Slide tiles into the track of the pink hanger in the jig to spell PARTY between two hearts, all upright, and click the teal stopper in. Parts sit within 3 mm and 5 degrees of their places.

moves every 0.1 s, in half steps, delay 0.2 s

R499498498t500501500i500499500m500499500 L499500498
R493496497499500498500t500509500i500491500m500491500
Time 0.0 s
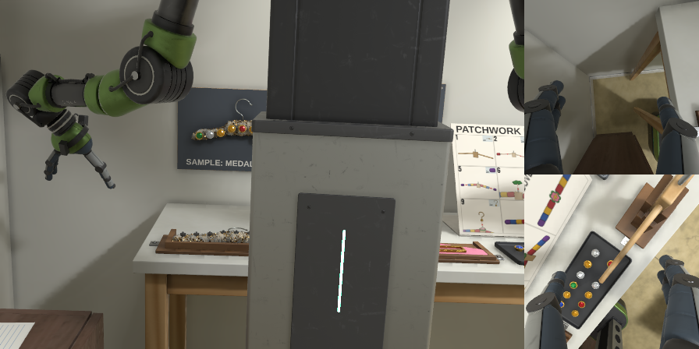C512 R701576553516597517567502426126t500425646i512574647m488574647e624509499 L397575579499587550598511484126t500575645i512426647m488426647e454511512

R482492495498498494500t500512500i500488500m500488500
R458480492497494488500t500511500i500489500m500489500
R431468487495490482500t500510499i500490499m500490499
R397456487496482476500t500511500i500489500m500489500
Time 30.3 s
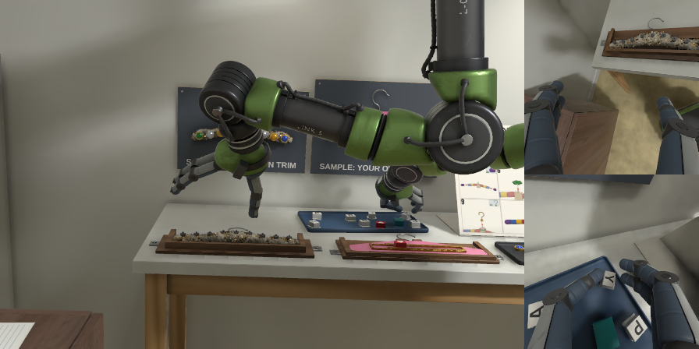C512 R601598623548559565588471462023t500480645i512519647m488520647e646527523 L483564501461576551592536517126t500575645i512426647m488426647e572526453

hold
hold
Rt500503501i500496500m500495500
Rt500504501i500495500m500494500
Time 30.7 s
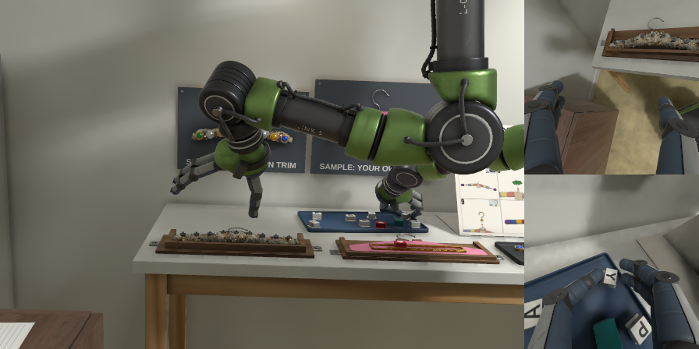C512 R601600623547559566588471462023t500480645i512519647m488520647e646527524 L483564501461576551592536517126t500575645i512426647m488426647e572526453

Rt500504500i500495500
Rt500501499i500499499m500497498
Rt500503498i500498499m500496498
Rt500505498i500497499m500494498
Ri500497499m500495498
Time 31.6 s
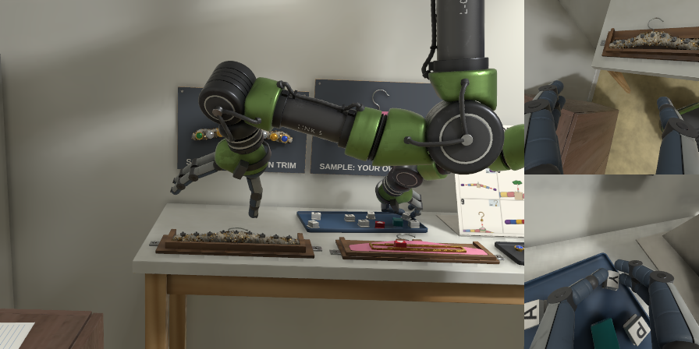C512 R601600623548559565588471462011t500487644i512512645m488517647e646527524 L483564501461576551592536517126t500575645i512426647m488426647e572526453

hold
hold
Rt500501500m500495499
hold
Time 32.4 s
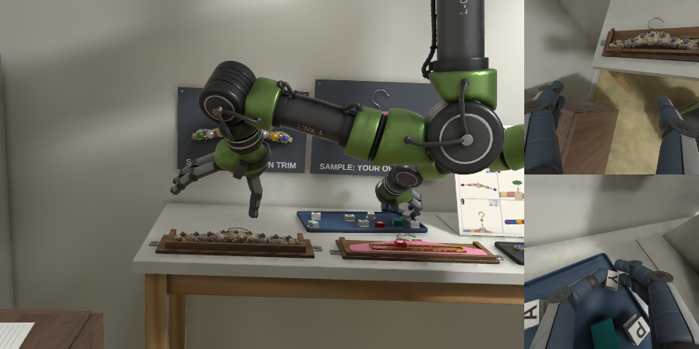C512 R601600623548559565588471462012t500486645i512513646m488516647e646527524 L483564501461576551592536517126t500575645i512426647m488426647e572526453

R499476494500496500500t500501500i500501500m500496499
R496466487500490500500
R489456473500478498500
R482452458499466496500
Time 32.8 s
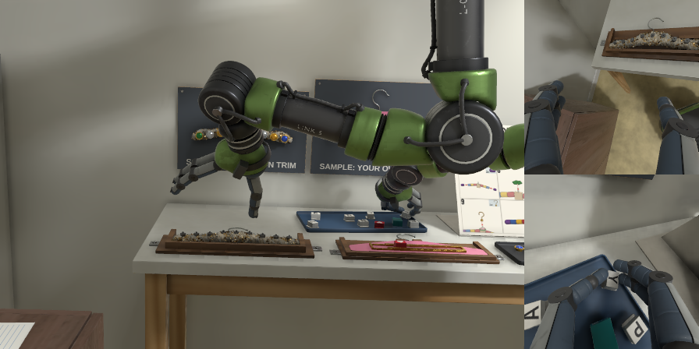C512 R601598623547559566588471463010t500487644i512511645m488516647e646527523 L483565501461576551592536517126t500575645i512426647m488426647e572526453

R474452444496454489500
R469456437493446484500
R466462432492440480500t500503499i500499500m500496499
R465470430492436480500t500504499
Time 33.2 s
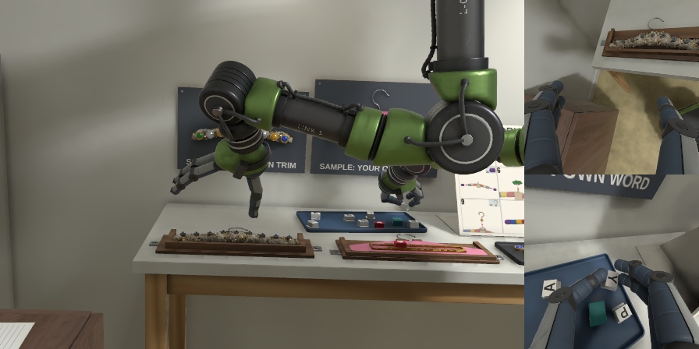C512 R598590617537559572592468479011t500486645i512512646m488515647e654526517 L483564501461576551592536517126t500575645i512426647m488426647e572526453

R464476426491432484500t500504498i500498499m500495498
R462482423491430486500t500504498m500494498
R464486422490430490500t500505498i500498499m500493498
R467490420491430494500t500504499
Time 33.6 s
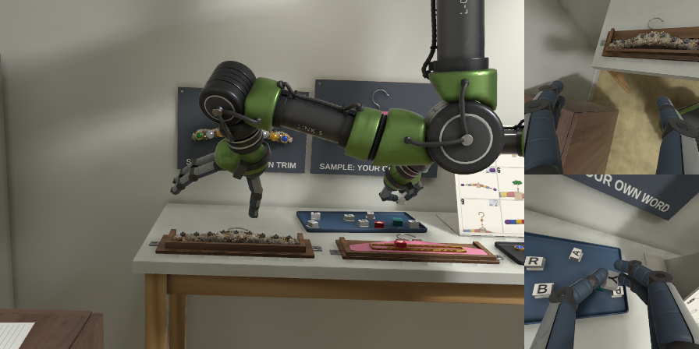C512 R591585605515560579589458515010t500487645i512512646m488515647e663524510 L483564501461576551592536517126t500575645i512426647m488426647e572526453

R469494419490430500500
R469498417491430504500
R468504414488428508500
R469512410486426511500
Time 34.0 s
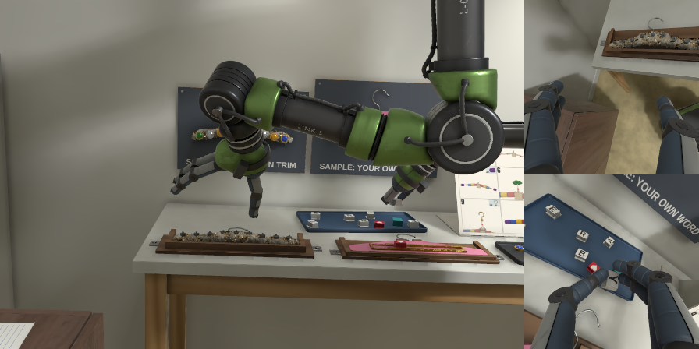C512 R584583591486564576573456551009t500487645i512510645m488515647e670521504 L483564501461576551592536517126t500575645i512426647m488426647e572526453

R467520410483424515500
R465528408480420519500
R464534412478416520500
R465536416475414522500
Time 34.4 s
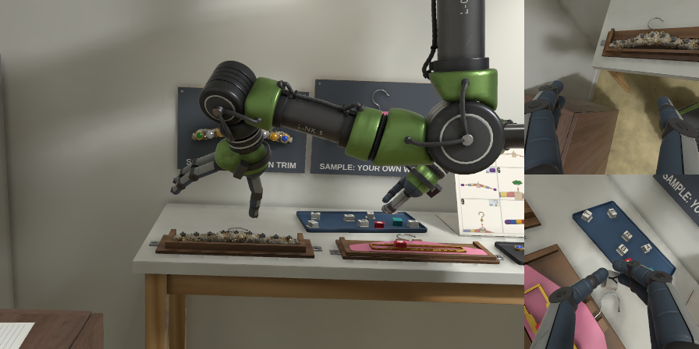C512 R578585576453567557547464581009t500487645i512510645m488515647e670519498 L483564501461576551592536517126t500575645i512426647m488426647e572526453

R472532425475420522500
R480528435480428520500
R489522451484442517500
R494516466489458512500
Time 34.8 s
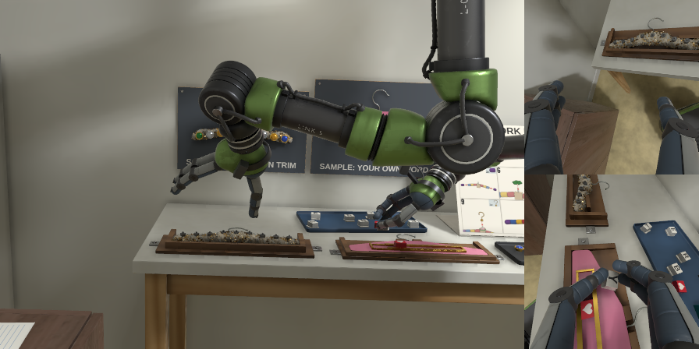C512 R571590560426565518505479598009t500487645i512510645m488515647e661522501 L483564501461576551592536517126t500575645i512426647m488426647e572526453

R498510479495476507500
Rt500501499i500501501m500495498
Rt500501500
hold
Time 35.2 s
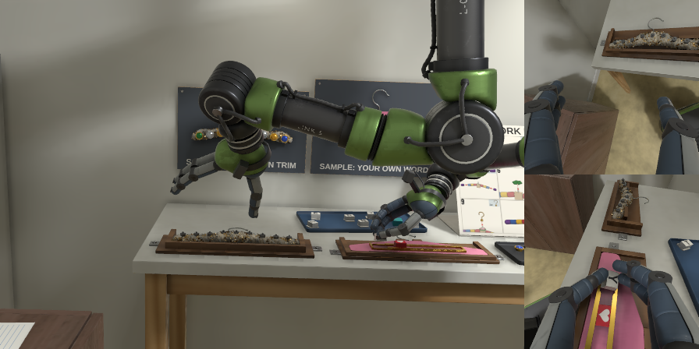C512 R569593552419558492480485597009t500487645i512510645m488515647e656525508 L483564501461576551592536517126t500575645i512426647m488426647e572526453

Rm500496499
hold
hold
hold
